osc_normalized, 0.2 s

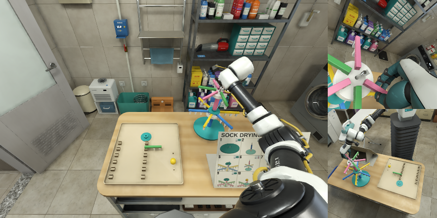R 432 -679 336, -3 -8 -100, 50 -86 6, 6, tips 15 35 124, 24 56 126, 7 57 125, -10 43 56, -22 42 51. Base. Head -30 42. Camera 64 -49 790, 64 -37 -67, -50 -87 0

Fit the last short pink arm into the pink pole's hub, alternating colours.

[-0.021, 0.042, -0.004, -0.010, 0.004, -0.215, 1.00, 0.000, 0.000, 0.000, 0.000, 0.000, 0.000, 0.000, 0.000, 0.000, 0.000, 0.000, 0.000, 0.000, 0.000, 0.000, 0.000, 0.000, 0.000, 0.000, 0.000]
